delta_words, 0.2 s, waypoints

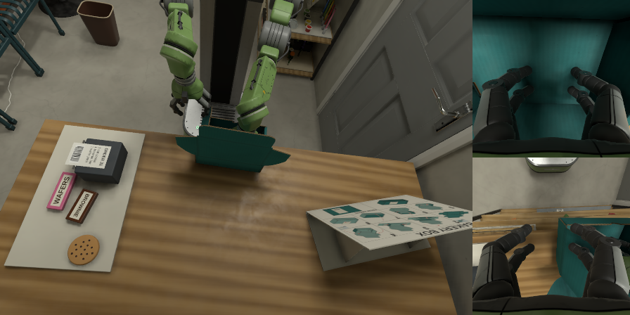R -56 697 516, 11 99 4, 99 -10 -6, 60, tips 19 -38 147, 18 38 146, -18 38 146, -18 -38 147. L 119 799 416, 0 100 -1, 99 0 -11, 60, tips 18 38 147, 18 -38 147, -18 -38 147, -18 38 147. Base. Camera 1637, 12 89 44, 99 -13 0

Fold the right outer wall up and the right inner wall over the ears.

R right 10 down 15 near 18 tipaway 2 ccw 1 tipright 1 open 1t500500500i500500500m500501500r500500500 L down 10 away 2 tipaway 0 open 3t500500500i500498501m500500499r500498501 B500500500
